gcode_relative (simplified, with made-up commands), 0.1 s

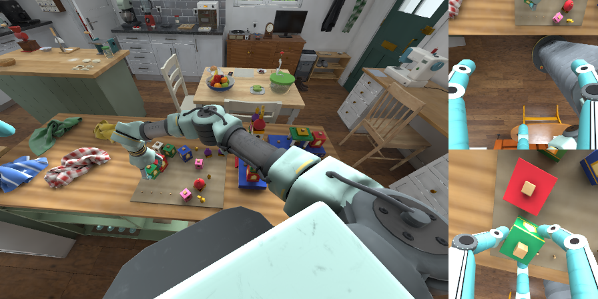R 570 104 101, 13 5 -99, -75 -65 -13, 48, tips 0 -31 147, 28 16 149, -29 16 149. L 371 261 532, 0 0 -100, 0 -100 0, 142, tips 0 82 147, 71 -41 147, -71 -41 147. Base. Head -26 49. Camera 97 -31 670, 58 -29 -76, -44 -90 0

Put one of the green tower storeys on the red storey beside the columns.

T1 G91 G1 X-2.8 Y-11.1 Z20.7 A0.0 B-0.1 C-1.5 S33.7
